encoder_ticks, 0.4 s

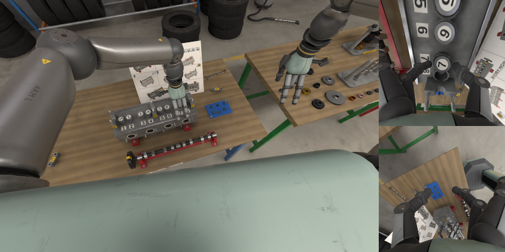R joints 122 65 -127 100 -80 11 -48, 492 -443 314, -1 0 -100, -99 17 1, 42, tips 0 -31 145, 23 103 129, 0 29 147, -23 102 129. L joints 88 1 -115 68 -66 8 -12, 567 -9 148, 0 0 -100, 99 16 0, 41, tips 0 31 145, 23 -103 129, 0 -28 146, -23 -99 132. Torso joints 858. Base. Camera 118 -11 784, 44 -6 -90, -13 -99 0
3434,2787,604,3187,1134,2178,1497,42,0,-31,145,23,103,129,0,29,147,-23,102,129,3052,2057,739,2817,1299,2135,1915,41,0,31,145,23,-103,129,0,-28,146,-23,-99,132,858,0,0,2048

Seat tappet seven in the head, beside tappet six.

3434,2786,604,3188,1133,2178,1498,42,0,-31,145,23,102,129,0,29,147,-23,102,129,3050,2092,751,2855,1324,2119,1916,41,0,30,145,23,-103,129,0,-28,146,-23,-101,131,858,0,0,2048
